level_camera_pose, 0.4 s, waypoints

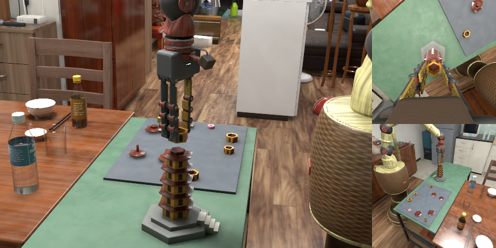R -9 395 987, 1 100 0, 65 0 76, 40. Base. Camera 649, 1 37 93, 100 -2 0
R498599497501600500565500576040 B500500500

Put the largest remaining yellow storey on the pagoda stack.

R497601495500600500565500576032
